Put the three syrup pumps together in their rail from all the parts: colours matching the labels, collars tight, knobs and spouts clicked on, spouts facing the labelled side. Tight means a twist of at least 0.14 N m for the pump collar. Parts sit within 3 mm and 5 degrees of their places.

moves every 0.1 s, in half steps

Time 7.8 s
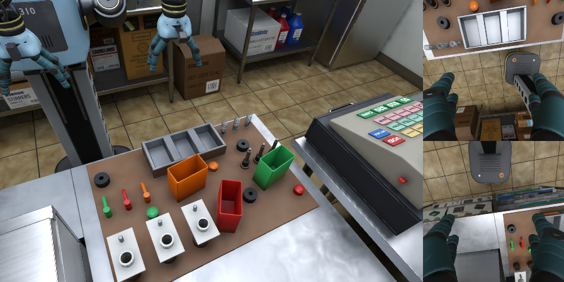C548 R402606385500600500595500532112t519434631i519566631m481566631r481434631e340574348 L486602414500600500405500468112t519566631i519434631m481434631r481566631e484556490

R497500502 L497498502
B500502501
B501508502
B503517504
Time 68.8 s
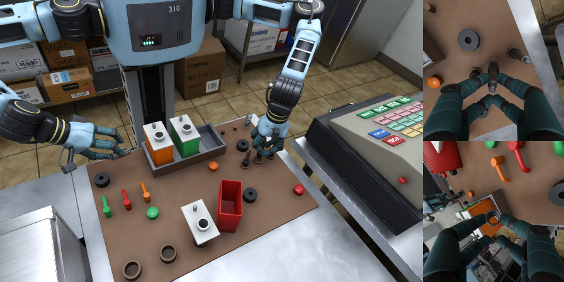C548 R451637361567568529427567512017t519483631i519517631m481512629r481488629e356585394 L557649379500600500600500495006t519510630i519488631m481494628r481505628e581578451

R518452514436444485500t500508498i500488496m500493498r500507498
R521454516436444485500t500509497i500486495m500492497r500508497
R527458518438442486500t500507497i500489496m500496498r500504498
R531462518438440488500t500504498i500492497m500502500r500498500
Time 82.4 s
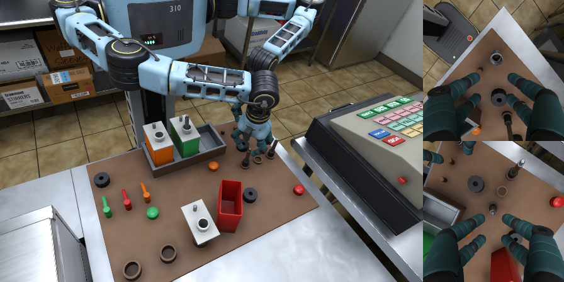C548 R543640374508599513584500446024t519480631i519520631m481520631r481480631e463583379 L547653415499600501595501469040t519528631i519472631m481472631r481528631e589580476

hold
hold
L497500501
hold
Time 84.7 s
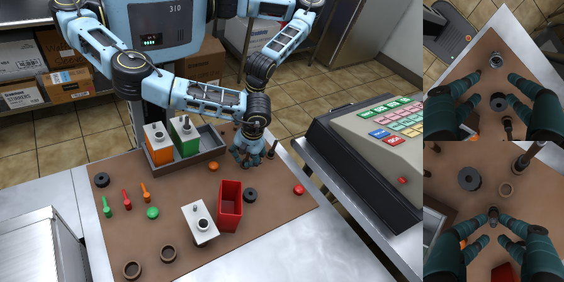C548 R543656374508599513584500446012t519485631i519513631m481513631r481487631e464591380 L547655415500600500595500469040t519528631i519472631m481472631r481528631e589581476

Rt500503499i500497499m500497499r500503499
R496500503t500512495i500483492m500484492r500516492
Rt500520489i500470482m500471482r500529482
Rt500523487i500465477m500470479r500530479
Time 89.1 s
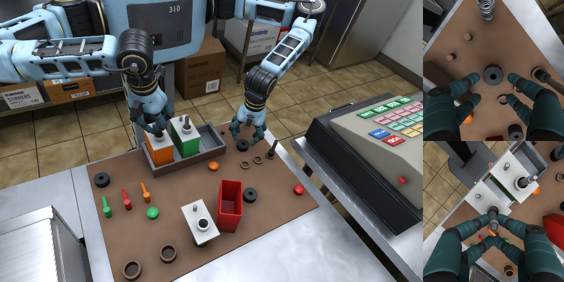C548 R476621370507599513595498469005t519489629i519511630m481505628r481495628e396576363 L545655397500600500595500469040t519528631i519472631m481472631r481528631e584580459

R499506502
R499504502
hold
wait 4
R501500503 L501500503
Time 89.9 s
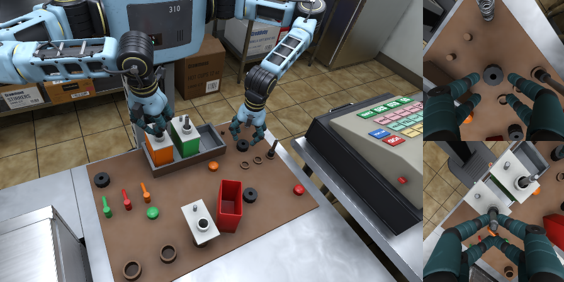C548 R476622370507599513595498469005t519489629i519511630m481505628r481495628e396577363 L545655397500600500595500469040t519528631i519472631m481472631r481528631e585580459

hold
hold
hold
R499510502 L500510504
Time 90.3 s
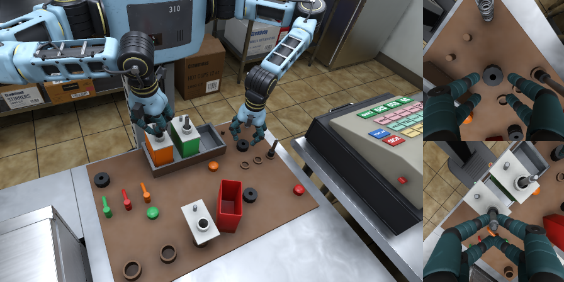C548 R476622370507599513595498469005t519489629i519511630m481505628r481495628e397577363 L545655397500600500595500469040t519528631i519472631m481472631r481528631e585580459

R498522504 L500520504
R499532502t500521489i500466476e496506500 L500532504
R499536502 L498540504
R499534502 L498542504
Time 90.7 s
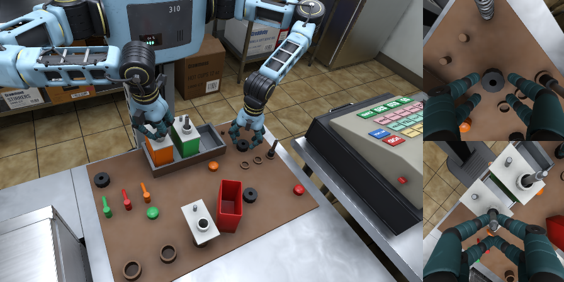C548 R476628370507599513595498469005t519489629i519510630m481505628r481495628e396578363 L545661397500600500595500469040t519528631i519472631m481472631r481528631e584582459

R498530504t500516493i500473484m500479487r500521487 L498536504t500494500i500506500m500506500r500494500
R499520502t500506498i500490496m500492496r500508496 L498528504t500497499i500505499m500504499r500495499
R499508502t500499500i500501500m500501500r500499500 L499520502t500488497i500519495m500518495r500481495
Rt500497500i500503500m500503500r500497500 L499512502t500495500i500505500m500504500r500495500
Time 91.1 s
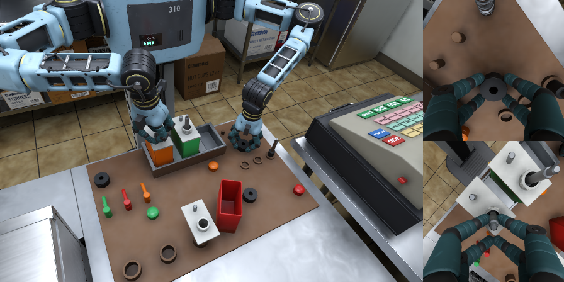C548 R476631370507599513595498469009t519487630i519512630m481507628r481493628e396580363 L545666397500600500595500469025t519521630i519480630m481480629r481520630e584585458

Rt500496500i500504500m500504500r500496500 Li500497501m500499501r500502501
Lt500495499i500511497m500509498r500489497
R498498499t500499500 Lt500484494i500528488m500526489r500472488
R495490493t500499500i500502500m500505501r500495501 Lt500475488i500540477m500538478r500461477
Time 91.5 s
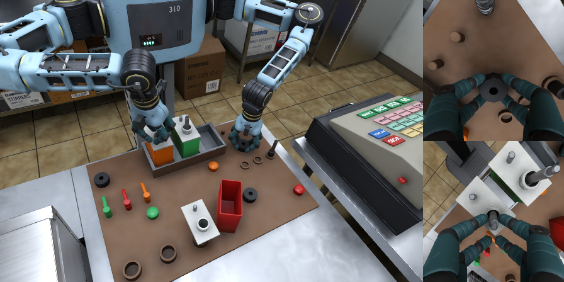C548 R476631370507599513595498469015t519484630i519516630m481510628r481490628e396580363 L545666397500600500595500469022t519519630i519481630m481482630r481519630e584585458

R490482481499496497500t500496500i500504500m500509502r500492502 Lt500476488
R482490457496478498500t500496501i500504501r500492503 L499498502
R473504434493458496500t500495501i500505501m500509502r500492502 L499494502t499478489
R466522417491438495500r500494501 L499476502
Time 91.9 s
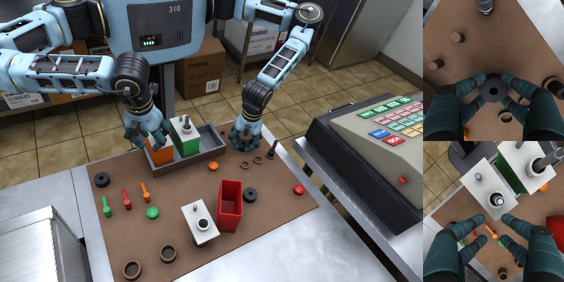C548 R474629363507599512598496480023t519480631i519519631m481518630r481482631e394580364 L545666397500600500595500469020t520518629i519482630m481483630r481518630e584585458

R461534410488426496500t500496500i500505500m500506501r500494500 L497454501
R451544416488418496500 L492424498500506500500
R440552428486416497500t500496500i500504500m500504500r500495500e468516510 L487400495500512500500
R426556452486414497500i500503500m500503500e451514520 L471386491500520500500
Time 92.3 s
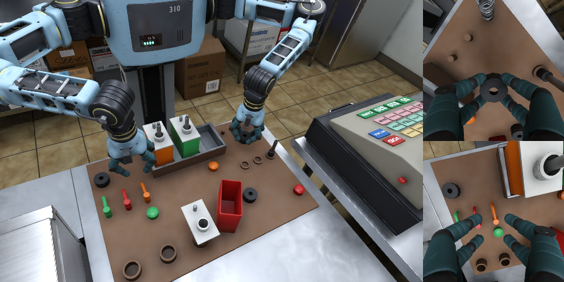C548 R466637348505599509596493526032t519476631i519524631m481524631r481476631e390583365 L544655397500600500594500466020t520518629i519482630m481483630r481518630e585581459

R414556478488414498500t500496500i500504500m500504500r500496500e438512529 L456382484500524500500
R408554508489414499500 L440388478500526500500
R407548531491414500500 L426396473502526501500
R409546545490416502500 L416408467502526501500e457454435
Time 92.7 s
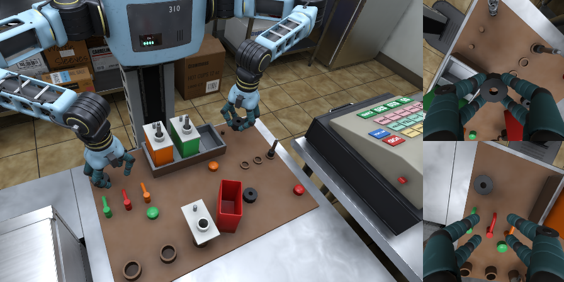C548 R449647348503600504566495575039t519472631i519528631m481527631r481472631e378585371 L534634392500600500588500452020t520518629i519482630m481483630r481518630e582573454

R413546550492418503500 L407416463502526501500
R428544544494432503500 L400426462500526500500
R444538534496450503500 L396434462500526500500
R467524521497472501500 L395440459500526500500
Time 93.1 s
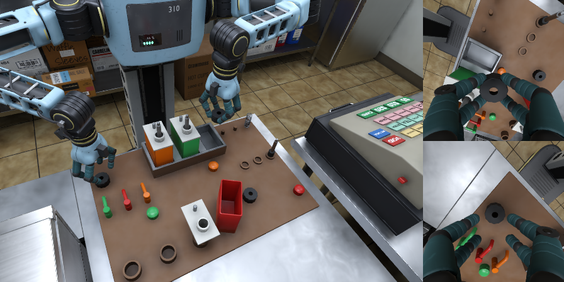C548 R438654354501600500536499593040t519472631i519528631m481528631r481472631e367587380 L519623386501600500580500440020t520518629i519482630m481483630r481518630e572566441

L393444458500526500500
L397452460499524502500
R501500503 L406462465497522501500
L428482474497516501500
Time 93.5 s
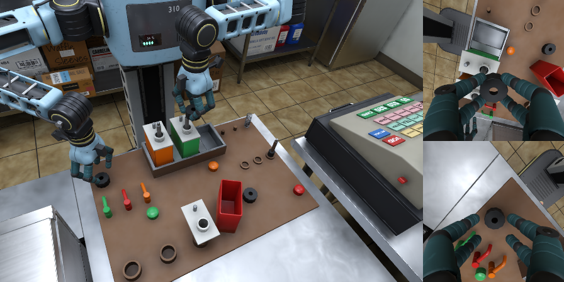C548 R436655355501600500530500595040t519472631i519528631m481528631r481472631e365587382 L501614379501600501571500429020t520518629i519482630m481483630r481518630e557562430

L452500484497510501500
hold
L491506500
L499502502
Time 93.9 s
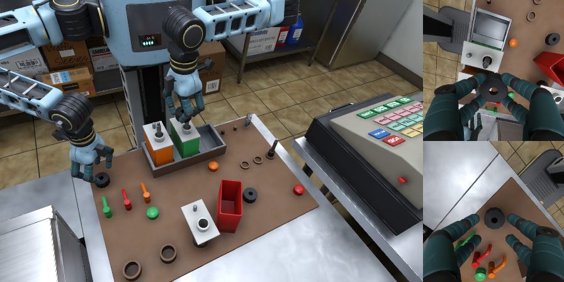C548 R436656355501600500531500595040t519472631i519528631m481528631r481472631e365587382 L494614376501600500567500426020t520518629i519482630m481483630r481518630e552562426

hold
hold
L504502513
L508504524
L512506533t499479490i501537476m501535478r501464478
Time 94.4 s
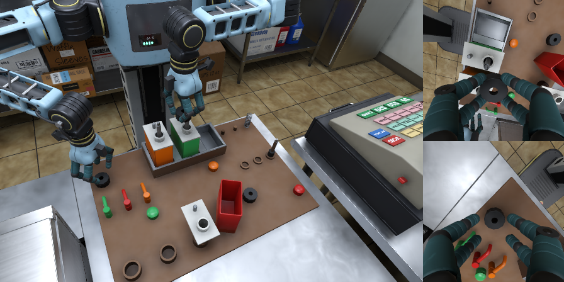C548 R436656355501600500531500595040t519472631i519528631m481528631r481472631e365587382 L495615378501600500567500426020t520518629i519482630m481483630r481518630e553562427

L513506536
L510506532
L507506526i501537477m501535478r501464478
L505514516
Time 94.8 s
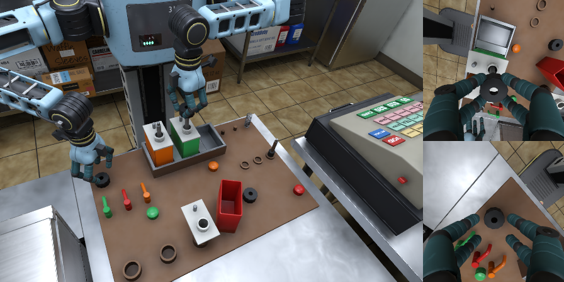C548 R436655355501600500531500595040t519472631i519528631m481528631r481472631e365587382 L496616382500600500567499426020t520518629i519482630m481483630r481518630e557562429

L502524510
L502528505i501537477m501535478r501464478
R501498503 L501526503i501537477m501535478r501464478
L501522503i501537477m501535478r501464478
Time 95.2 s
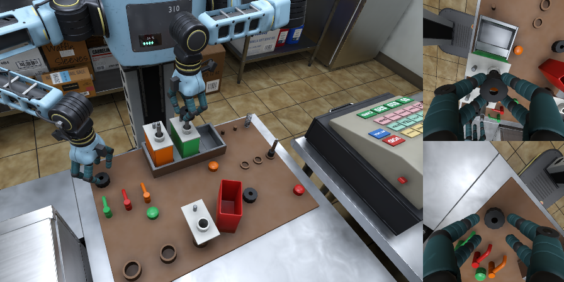C548 R436656355501600500531500595040t519472631i519528631m481528631r481472631e365587382 L497620383501600500567500426020t520518629i519482630m481483630r481518630e558564429

L501520503500498500500i501537477m501535478r501464478
L501518503500484500500i501537477m501535478r501464478
L501514503500470500500i501537477m501535478r501464478
L501510503500458500500i501537477m501535478r501464478
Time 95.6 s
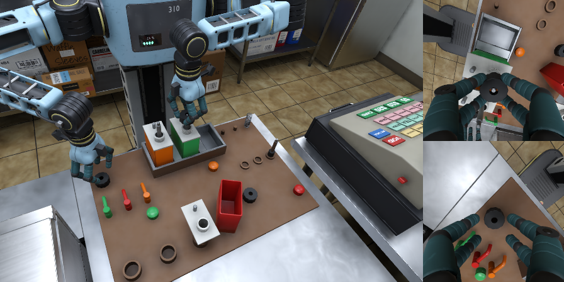C548 R436655355501600500531500595040t519472631i519528631m481528631r481472631e365587382 L497623383501600500571500430020t520518629i519482630m481483630r481518630e558565429

L501508503500454500500i502537477m502535478r502464478
L501508503500454500500i502537477m502535478r502464478
L500506504500454500500t498479491i502537477m502535478r502464478
L500506504500454500500i502537477m502535478r502464478
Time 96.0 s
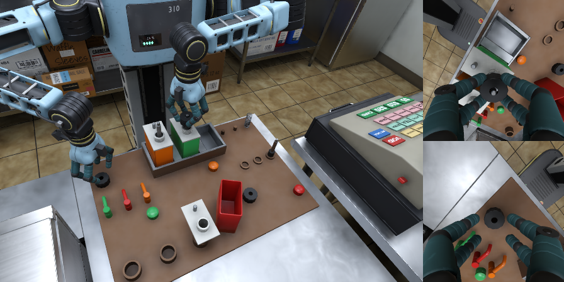C548 R436655355501600500531500595040t519472631i519528631m481528631r481472631e365587382 L497625383501600501589500454020t519518629i519482630m481483630r481518630e558565429

L501506503500456500500i502537477m502535478r502464478
L501504503500470500500i502537477m502535478r502464478
Li502537477m502535478r502464478
Li502537477m502535478r502464478
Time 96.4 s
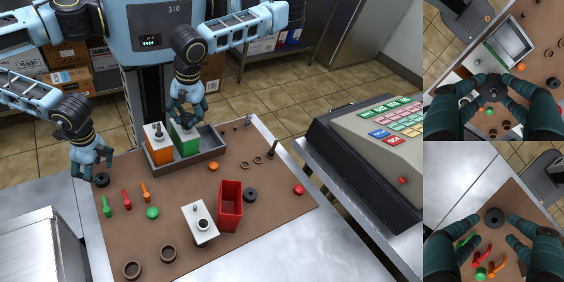C548 R436655355501600500531500595040t519472631i519528631m481528631r481472631e365587382 L497626383501600501596500472020t519518629i519482630m481483630r481518630e558565429

Li502537477m502535478r502464478
Li502537477m502535478r502464478
Li502537477m502535478r502464478
Li502537477m502535478r502464478
Li502537477m502535478r502464478
Li502537477m502535478r502464478
Li502537477m502535478r502464478
L503498504i502537477m502535478r502464478
Li502537477m502535478r502464478
Li502537477m502535478r502464478
Li502537477m502535478r502464478
Li502537477m502535478r502464478
L501502503i502537477m502535478r502464478
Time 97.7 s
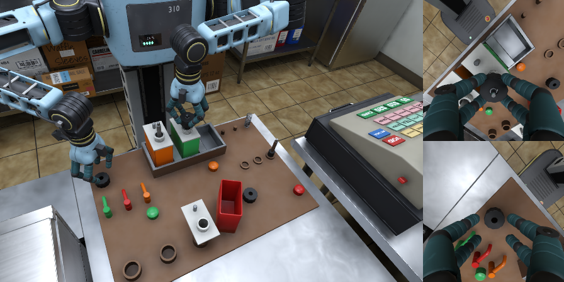C548 R436655355501600500531500595040t519472631i519528631m481528631r481472631e365587382 L497626384501600501596500473020t519518629i519482630m481483630r481518630e558565429

L501508503i502537477m502535478r502464478
L501514503i502537477m502535478r502464478
L501514503i502537477m502535478r502464478
L501514503497490501500i502537477m502535478r502464478
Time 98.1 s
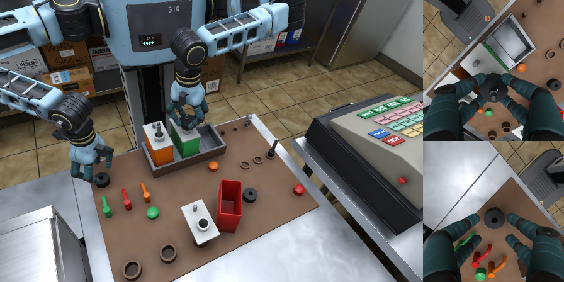C548 R436655355501600500531500595040t519472631i519528631m481528631r481472631e365587382 L497628384501600501596500473020t519518629i519482630m481483630r481518630e558565429

L501512503497476501500i502537477m502535478r502464478
L501510503500462500500i502537477m502535478r502464478
L501506503500456500500i502537477m502535478r502464478e496492500
L501506503500454500500i502537477m502535478r502464478
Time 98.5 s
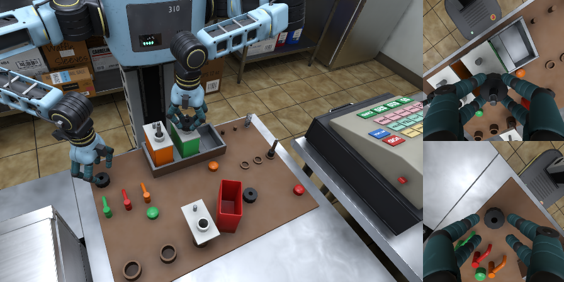C548 R436655355501600500531500595040t519472631i519528631m481528631r481472631e365587382 L497630384500600501600500494020t519518629i519482630m481483630r481518630e558565429

L501506503500454500500i502537477m502535478r502464478
L501506503500462500500i502537477m502535478r502464478
L502508505i502537477m502535478r502464478
L502508505500490500500i502537477m502535478r502464478
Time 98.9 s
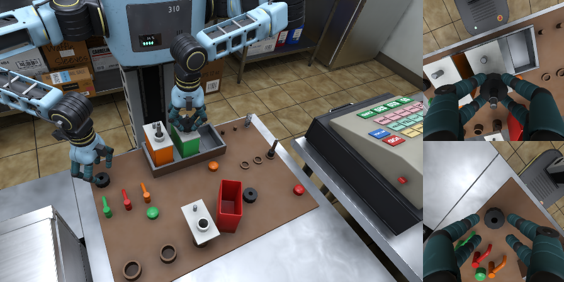C548 R436655355501600500531500595040t519472631i519528631m481528631r481472631e365587382 L497632384500600501599499514020t519518629i519482630m481483630r481518630e557564429

L502506505i502537477m502535478r502464478
L503504504500514500500i502537477m502535478r502464478
L501502503499542502500i502537477m502535478r502464478
L501500503499576502500i502536477m502535478r502464478
